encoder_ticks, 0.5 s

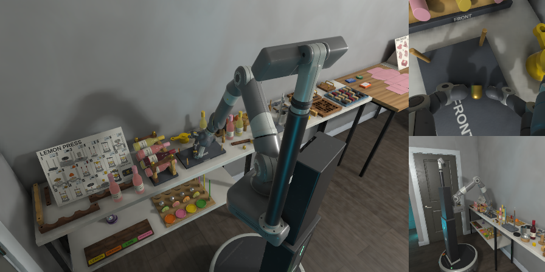R joints 32 46 12 110 52 27 -49, 625 -93 823, 36 35 -86, 78 -62 7, 30, tips 0 -27 157, 30 122 159, 0 26 160, -30 123 159. Torso joints 777. Base. Camera -285 716 1906, 56 -55 -62, -71 -70 -1
2414,2577,2182,3300,2640,2353,1491,30,0,-27,157,30,122,159,0,26,160,-30,123,159,777,0,0,2048

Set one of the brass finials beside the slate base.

2415,2582,2183,3299,2643,2349,1489,16,0,-22,158,30,125,157,0,18,160,-30,125,156,776,0,0,2048
